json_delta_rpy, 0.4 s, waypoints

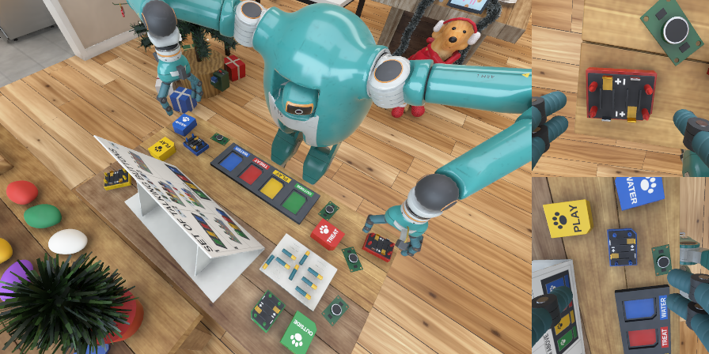R 379 -244 203, 0 0 -100, -100 7 0, 80, tips 0 -50 146, 12 47 147, -12 47 147. L 323 441 65, 0 1 -100, 11 -99 -1, 90, tips 0 54 145, 12 -53 147, -12 -53 147. Base. Camera 741 319 711, -48 -32 -82, -60 80 4

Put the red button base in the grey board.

{"right": {"position": {"x": 0.0, "y": -0.1, "z": 0.0}, "grip": 0.63, "thumb": {"thumb_x": 0.0, "thumb_y": 1.7, "thumb_z": 0.0}, "index": {"index_x": 0.0, "index_y": -1.3, "index_z": 0.1}, "middle": {"middle_x": 0.0, "middle_y": -1.3, "middle_z": 0.1}}, "left": {"position": {"x": 0.0, "y": 0.7, "z": -2.2}, "rotation": {"roll": 0.1, "pitch": -0.1, "yaw": 0.0}, "thumb": {"thumb_x": 0.0, "thumb_y": -0.3, "thumb_z": -0.4}, "index": {"index_x": 0.0, "index_y": -0.3, "index_z": -0.8}, "middle": {"middle_x": 0.0, "middle_y": -0.3, "middle_z": -0.8}}, "base": {"forward": 0.0, "left": -0.1, "turn_left": 0.0}}
